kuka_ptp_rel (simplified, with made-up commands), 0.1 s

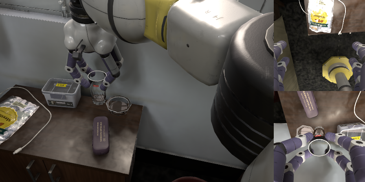R joints 116 16 -101 59 -82 85 139, 986 -182 162, 17 -2 -99, 12 99 0, 36, tips 30 -31 233, 29 30 234, -29 31 234, -29 -32 234. L joints 125 29 -94 87 -70 98 -44, 769 194 277, 0 0 -100, -21 -98 0, 202, tips 29 117 235, 29 -117 235, -29 -117 235, -29 117 235. Torso joints 185. Camera 409 -320 575, 78 -1 -62, 4 -100 7

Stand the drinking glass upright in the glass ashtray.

R: PTP_REL {A1 -0.26, A2 1.11, A3 -0.04, A4 -0.22, A5 -0.21, A6 -0.16, A7 -1.31}
R: GRIP(21.0)
